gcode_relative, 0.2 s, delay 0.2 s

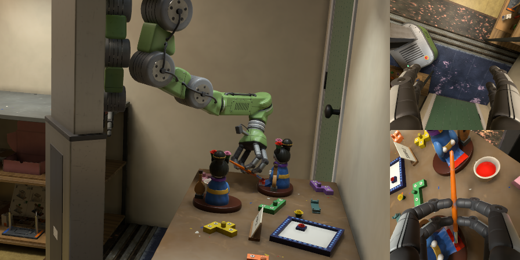R 392 -251 864, -44 -39 -81, -26 92 -30, 4, tips 18 -11 129, 18 9 129, -18 10 129, -18 -11 129. L 173 459 861, 0 0 -100, 42 91 0, 126, tips 18 74 147, 18 -74 147, -18 -74 147, -18 74 147. Base. Camera -588 -1533 1385, 50 83 -23, 86 -50 6

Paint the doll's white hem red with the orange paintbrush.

T1 G91 G1 X-5.6 Y3.9 Z-0.1 A0.0 B0.0 C0.0 S0.0
T2 G91 G1 X-0.3 Y-0.2 Z0.2
